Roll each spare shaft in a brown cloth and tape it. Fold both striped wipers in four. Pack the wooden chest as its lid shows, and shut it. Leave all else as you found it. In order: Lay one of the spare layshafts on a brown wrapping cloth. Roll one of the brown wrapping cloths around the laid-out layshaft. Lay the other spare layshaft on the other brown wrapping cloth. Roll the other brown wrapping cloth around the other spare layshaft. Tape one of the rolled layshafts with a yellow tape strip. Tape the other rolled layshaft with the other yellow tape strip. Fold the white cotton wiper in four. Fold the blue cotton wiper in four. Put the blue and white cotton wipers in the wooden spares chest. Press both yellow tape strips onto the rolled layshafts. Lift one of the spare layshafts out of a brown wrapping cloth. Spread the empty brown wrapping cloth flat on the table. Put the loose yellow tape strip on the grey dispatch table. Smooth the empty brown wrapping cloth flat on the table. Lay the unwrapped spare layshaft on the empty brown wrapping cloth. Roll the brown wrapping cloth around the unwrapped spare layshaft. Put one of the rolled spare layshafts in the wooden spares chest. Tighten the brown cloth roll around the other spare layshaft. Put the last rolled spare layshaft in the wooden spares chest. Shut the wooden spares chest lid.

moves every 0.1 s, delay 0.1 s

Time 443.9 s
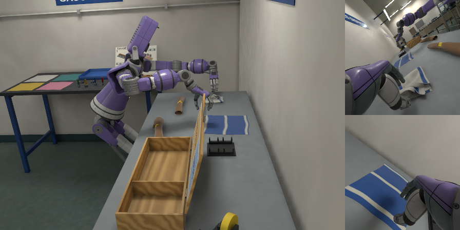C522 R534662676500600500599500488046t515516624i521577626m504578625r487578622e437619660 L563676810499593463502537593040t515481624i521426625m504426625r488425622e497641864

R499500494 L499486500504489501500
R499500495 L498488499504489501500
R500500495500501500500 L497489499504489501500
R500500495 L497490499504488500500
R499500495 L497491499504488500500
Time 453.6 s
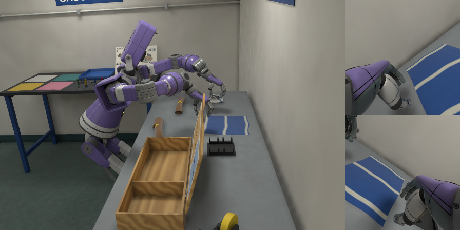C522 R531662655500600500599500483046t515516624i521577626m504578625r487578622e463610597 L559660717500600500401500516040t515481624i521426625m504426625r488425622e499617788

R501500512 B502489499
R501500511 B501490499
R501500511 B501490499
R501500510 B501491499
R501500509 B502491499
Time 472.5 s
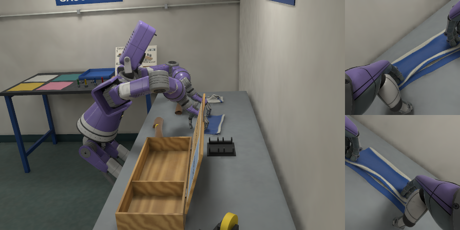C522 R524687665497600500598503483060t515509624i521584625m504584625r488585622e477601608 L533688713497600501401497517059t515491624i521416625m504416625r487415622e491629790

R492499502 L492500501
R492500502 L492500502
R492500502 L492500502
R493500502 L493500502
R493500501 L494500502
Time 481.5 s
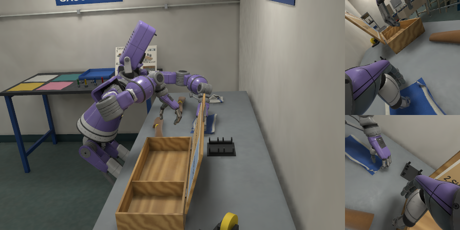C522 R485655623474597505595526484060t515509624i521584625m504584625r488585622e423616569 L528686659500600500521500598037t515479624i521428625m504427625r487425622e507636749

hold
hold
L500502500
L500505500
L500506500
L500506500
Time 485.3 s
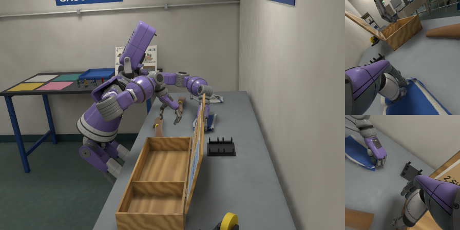C522 R485655622475597505595526484060t515509624i521584625m504584625r488585622e423617569 L529690663500600499521501598000t516455621i522443625m503445624r488447622e506640753

L500500502
L500497502r500501500
L501493502i496516493
L501489501e501490501
L501485502
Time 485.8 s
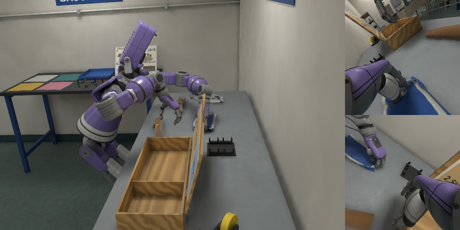C522 R485655623474597505595526484060t515509624i521584625m504584625r488585622e423617569 L529689664500600500521500598000t516455621i523444625m504445624r488449622e506639753

L500484502
L500486502i499517493
L501487502
L501489501
L500493501
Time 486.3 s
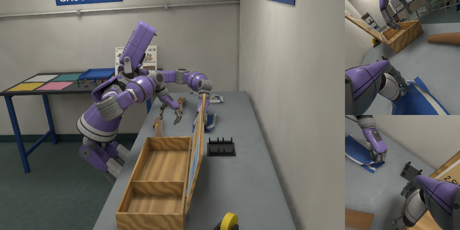C522 R485655623474597505595526484060t515509624i521584625m504584625r488585622e423616569 L529681665500600500521500598000t515455621i522444625m504445624r488449622e507634754

Lm500508497
hold
L500500500
Lt504478489i498517493
Lr500501500
L500502499t504477489
L500505499499501500500m501508496
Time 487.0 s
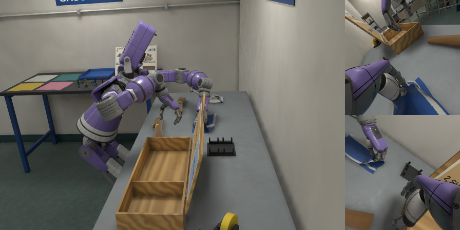C522 R485655623475597505595526484060t515509624i521584625m504584625r488585622e423616569 L529680665500600500521500598000t515455622i522444625m504446625r488449622e507634754

L500509499
L500511499499500500500i498518492r500501500
L500511498t504477488
L500511498499500500500
L500509498m500509496
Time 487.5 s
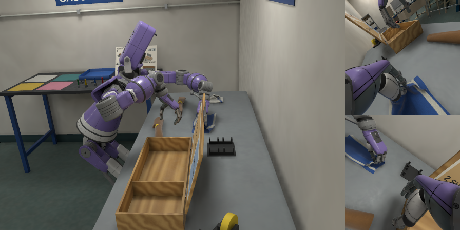C522 R485655623475597505595526484060t515509624i521584625m504584625r488585622e423616569 L529684664500600499522502598000t515455622i525445625m504446625r488450622e507636754

L500507499499500500500i495516493
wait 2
Lt504477488
Lt504481491i497513494m501506497r500498500
L500500499t502500499i498499499m501494500r500492500
Lt501523503i499483500m501485500r499475501
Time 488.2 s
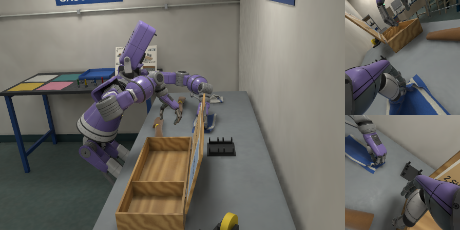C522 R485655622475597505595526484060t515509624i521584625m504584625r488585622e423616569 L529686664500600497522503598000t514455622i522445625m503446625r487450622e506638754

Lt502531503i500483500m501481500r500473500
Lt501530502i500480500m500485500
Lt500515500m500488500
Lt500504500i500494500m500494500
hold
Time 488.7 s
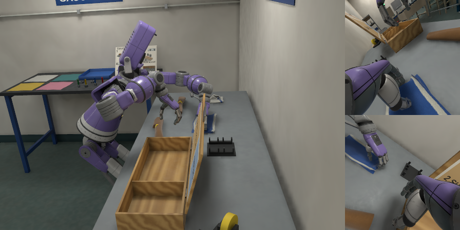C522 R485655623475597505595526484060t515509624i521584625m504584625r488585622e423616569 L529686663500600497522503598048t515486624i521422625m504424625r487421622e506638754

hold
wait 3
L500500499
hold
L499500498
hold
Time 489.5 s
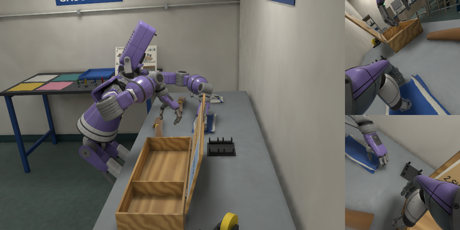C522 R485655622475597505595526484060t515509624i521584625m504584625r488585622e423616569 L529686663500600497522503598048t515485625i521421625m504422625r487421622e506638754

hold
L500500499
L500500498
hold
L500499499
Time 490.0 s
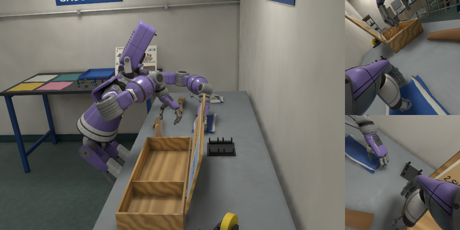C522 R485655622475597505595526484060t515509624i521584625m504584625r488585622e423616569 L529686662500600497522503598048t515485625i521421625m504422625r487421622e507638753

L500499499
hold
hold
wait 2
L500503500
L500505500
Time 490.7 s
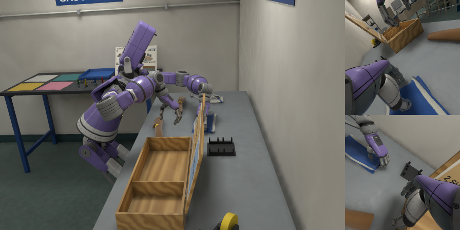C522 R485655622475597505595526484060t515509624i521584625m504584625r488585622e423616569 L529686662500600497522503598048t515485625i521421625m504422625r487421622e507638753

L500506500
L500506500
L500506500
L500506500
L500505500
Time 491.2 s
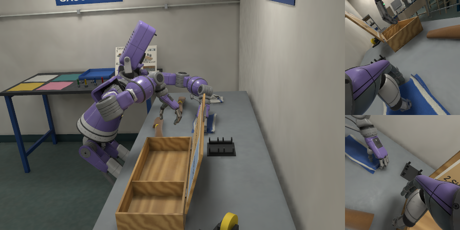C522 R485655622475597505595526484060t515509624i521584625m504584625r488585622e423616569 L529689662500600497522503598048t515485625i521421625m504422625r487421622e506640753

L500507500
hold
hold
Lt500498500
hold
Lt499498500
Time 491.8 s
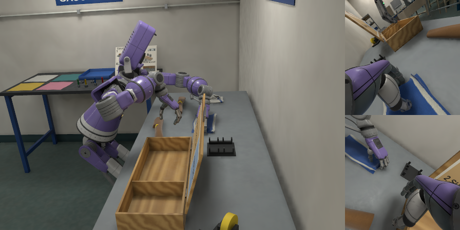C522 R485655623475597505595526484060t515509624i521584625m504584625r488585622e423616569 L529689662500600498522502598049t515486624i521421625m504422625r487421622e506640752

L500506500500500501500
L500506500501500500500
L500506500501500500500
Lt499498500
hold
hold
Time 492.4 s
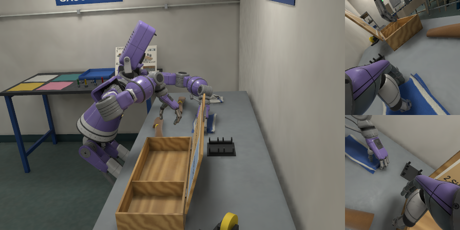C522 R485655623475597505595526484060t515509624i521584625m504584625r488585622e423616569 L529690662500600500521500598048t515485624i521421625m504422625r487421622e507639751

L500505502t500495500i500505500m500505500r500505500e499501505
L501505505498500501500e500501505
L502505506t500495500i500505500r500505500
L501505506t500496500i500505500m500504500r500505500
L501505505t500497500i500505500m500504500r500505500
L501505505499500501500t500498500i500505500m500504500r500505500
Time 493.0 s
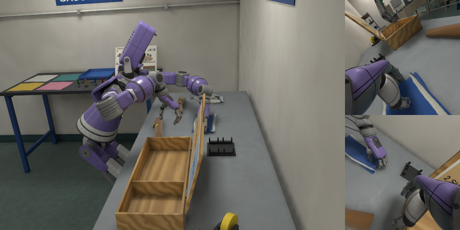C522 R485655623475597505595526484060t515509624i521584625m504584625r488585622e423616569 L530690664500600499521501598036t515479624i521427625m504427625r487427622e506639753

L501505505t500498501i500505500m500504500r500505500
L501505505499500501500t500499501i500505500m500504500r500505500
L501505504t500499501i500505500m500504500r500505500
L501505505499500500500t500499501i500505500m500504500r500505500
L501505505t500499501i500505500m500504500r500506500
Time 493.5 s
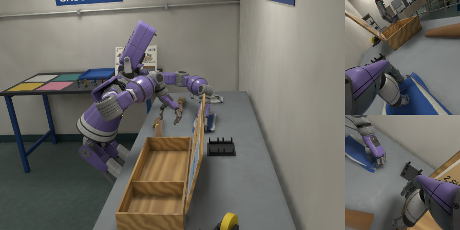C522 R485655623475597505595526484060t515509624i521584625m504584625r488585622e423616569 L530690666500600498521502598021t515472624i521436625m504434625r487435622e506639756

L501505505499500501500t500499501i500505500m500504500r500506500
L501505504t500499501i500505500m500504500r500506500
L501505504t500499501i500506500m500505500r500506500
Lt500499501i500506500m500505500r500506500
L501505503t500498500i500507499m500505500r500506500
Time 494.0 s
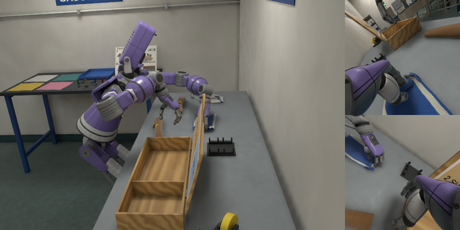C522 R485655622475597505595526484060t515509624i521584625m504584625r488585622e423616569 L530689667499600497521503598011t515466624i521441626m504440625r487443622e506640757

Lt500498500i500507499m500505500r500506500
Lt500497501i500507499m500505500r500506500
Li500506499m500505500
L500505502500500500500t499496500i500502499m500506499
L500506502t499500499m500506499
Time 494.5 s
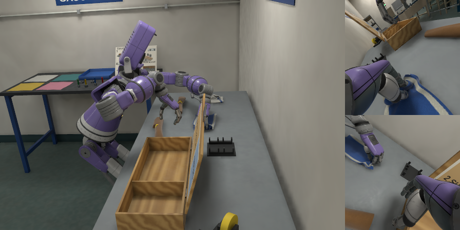C522 R485655622475597505595526484060t515509624i521584625m504584625r488585622e423616569 L530689667499600496521504598002t516464625i522447626m504446626r487452622e506640757

Lm500506499
Lt501487496i498511497m500503498
L500504501t502475491i498517494m501505496
L500502502t504466485i498521491m501507495
L500498502
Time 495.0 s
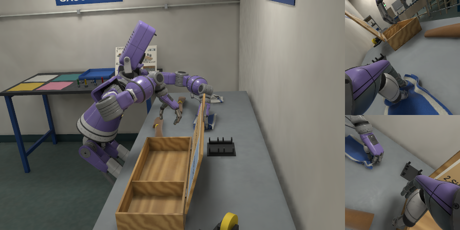C522 R485655622475597505595526484060t515509624i521584625m504584625r488585622e423616569 L530689667500600496521504598000t515464625i521449626m504449625r487453622e505640758

L500493502i497520491m500509495
L501488502
L501484502
L501484502
L500486501
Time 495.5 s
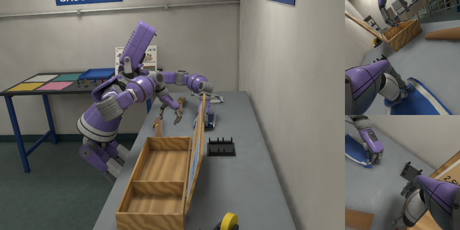C522 R485655623475597505595526484060t515509624i521584625m504584625r488585622e423616569 L531684668499600496521504598000t514463624i521448626m504449625r487453622e506637759

L500489501
L500491501
L500495501
hold
hold
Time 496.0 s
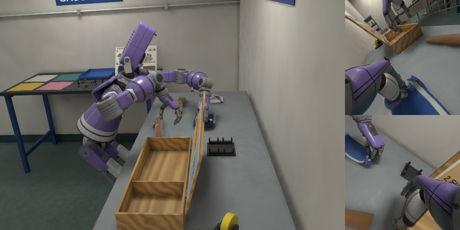C522 R485655622475597505595526484060t515509624i521584625m504584625r488585622e423616569 L531680669499600496521504598000t514463624i521448626m504449625r487453622e506636759

hold
L501497502
L501494505498500501500
L502490509497500501500e498496511
L503488513496500501500e497496515
L504487516495501501500e496498517
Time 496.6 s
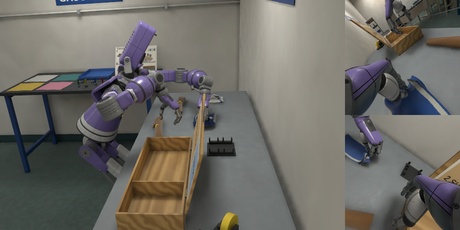C522 R485655623475597505595526484060t515509624i521584625m504584625r488585622e423616569 L531676672499600493521507597000t514462624i521448626m504449625r487453622e505634763

L505487520493500502500
L506488524492500502500
L506490525491499502500
L506493525491499503500
L506495524491499503500
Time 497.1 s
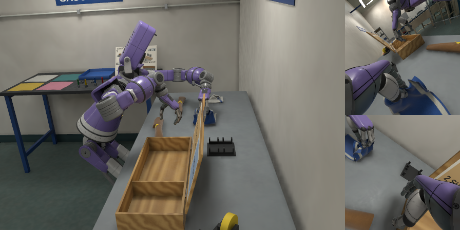C522 R485655623475597505595526484060t515509624i521584625m504584625r488585622e423617569 L533670682497598480520520596000t514462624i521448626m504449625r487453622e501636772

L507497525491499503500
L507500526490499503500
L507504527490500503500e487510520
L506507525491500502500
L506510524491499502500
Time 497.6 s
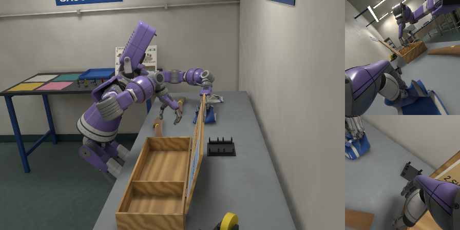C522 R485655623475597505595526484060t515509624i521584625m504584625r488585622e423617569 L536670695493593463518537591000t514462624i521448626m504449625r487453622e495642783

L506511523491499502500
L506513523491499503500
L506514523490500503500
L505516522490500502500
L505516520491500502500
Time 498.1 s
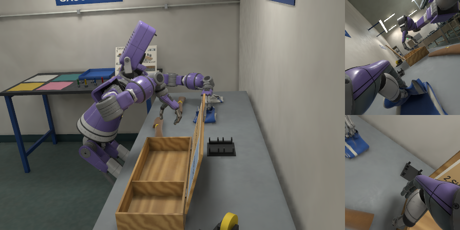C522 R485655622475597505595526484060t515509624i521584625m504584625r488585622e423617569 L538676706491585448515553583000t514462624i521448626m504449625r487453622e488649789

L504516517492500502500
L504515515493500502500
L503512511495500501500
L502508507496500501500
L501505503
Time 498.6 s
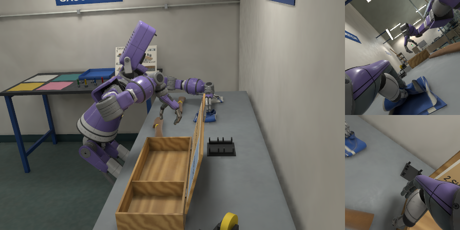C522 R485655623475597505595526484060t515509624i521584625m504584625r488585622e423617569 L540683714489577437514564576000t514462624i521448626m504449625r487453622e485656789

hold
hold
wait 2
L500500502
L500501503
L500502504
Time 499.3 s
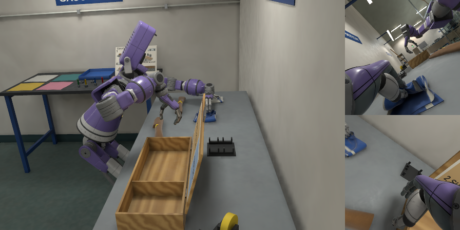C522 R485655622475597505595526484060t515509624i521584625m504584625r488585622e423617569 L540683715489577437514564575000t514462624i521448626m504449625r487453622e485656789

L499503504
L499502504
L500502503
L500501502
hold
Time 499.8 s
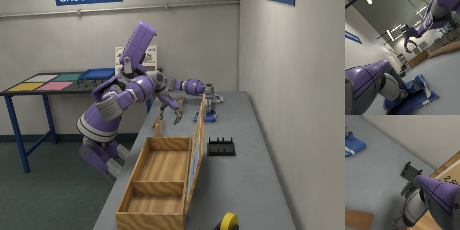C522 R485655623475597505595526484060t515509624i521584625m504584625r488585622e423617569 L540685717489577437514564575000t514462624i521448626m504449625r487453622e484656790

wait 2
Lt498503500i500494502m501494500r501494500
hold
Lm501494500r501494500
Li500494501m500494499r501494500
Li500494501m500494499r501494500
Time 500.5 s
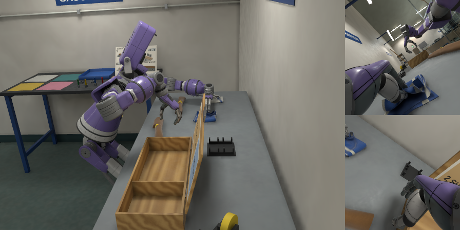C522 R485655622475597505595526484060t515509624i521584625m504584625r488585622e423617569 L539685717489577437514564575006t512465624i520445627m505443625r488446622e484656790

Lm500494499r500494500
Li500494501m500492500r500494499
Li500494501m500491501r500494499
Lm500491501r500493500
Li500494501m499490501r499492501
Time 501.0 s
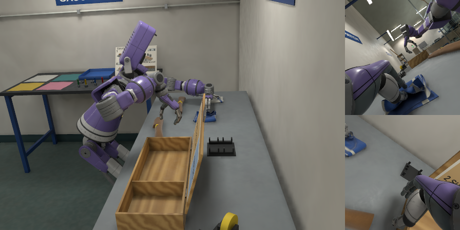C522 R485655622475597505595526484060t515509624i521584625m504584625r488585622e423617569 L539685717489577437514564575013t512465624i520443627m505431624r489437621e484656790

Li500494501m499490501r499491501
Li500494501r499491500
Li500494501m500496500r500492500
L501500502i500494501r500492500
L501500504i500494501
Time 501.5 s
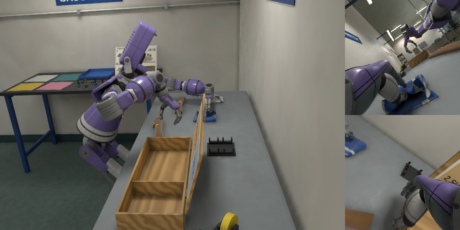C522 R485655622475597505595526484060t515509624i521584625m504584625r488585622e423617569 L539685717489577437514564575021t512466624i520439628m504420626r488425622e484656790

L502499507i500494501
L502499509i500494501
L502499512i500494500
L502500513i500494500
L503500514i500494500
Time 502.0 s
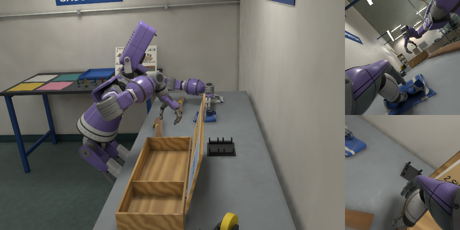C522 R485655622475597505595526484060t515509624i521584625m504584625r488585622e423617569 L540684720489576437514564575026t512466624i520430629m504420625r488420622e484656790

L503499513i501494500e499502499
L503499512i501494500
L502500510i501494499
L502500508i500494499
L502499506i500494499
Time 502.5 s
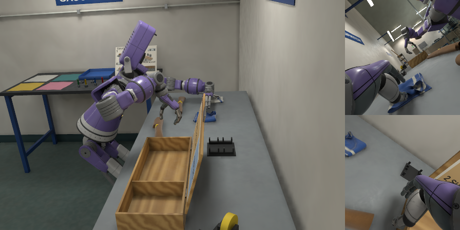C522 R485655622474597505595526484060t515509624i521584625m504584625r488585622e423616569 L541684727489576437514564575030t512466624i521421629m504420625r488420622e483656791

Li500494499
L500500501i500495499
Li500497499
Li500500499
Li500502499
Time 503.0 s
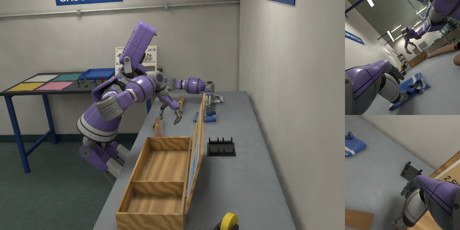C522 R485655622475597505595526484060t515509624i521584625m504584625r488585622e423616569 L542684728489576437514564575034t512466624i521413627m504420625r488420622e483656791

L500497501502500500500i500503499
L501493501505500499500i500504499
L501488502508500498500i500504499
L501485502511500497500i500504499
L502482502513500497500i500502500
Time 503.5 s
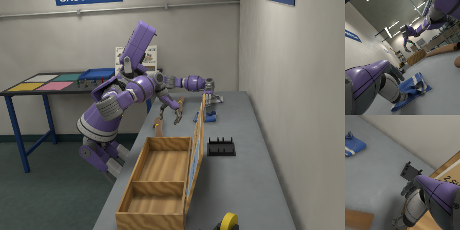C522 R485655622475597505595526484060t515509624i521584625m504584625r488585622e423616569 L542681729490582443515558580031t512466624i521418625m504420625r488420622e484654792

L503482501514500497500
L503483499515500497500
L504486498515500496500
L504487497515500496500
L505488496515500497500
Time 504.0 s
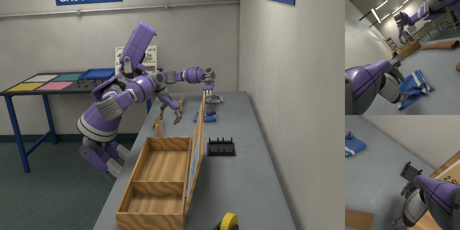C522 R485655623474597505595526484060t515509624i521584625m504584625r488585622e423616569 L544672730495595469517532593031t512466624i521420626m504420625r488420622e487644792

L506489496515500497500
L506490496515500496500e511482491
L506492497514500496500
L506494497512500497500
L505497498509500498500
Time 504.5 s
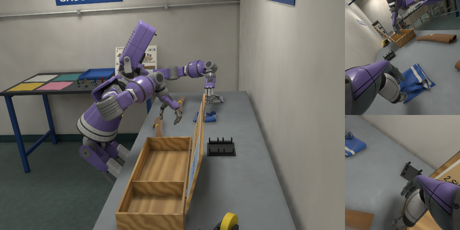C522 R485655622475597505595526484060t515509624i521584625m504584625r488585622e423616569 L547668729499600492518508598031t512466624i521420626m504420625r488420622e491637789

L504498498506500499500
L502499499504500499500
hold
hold
hold
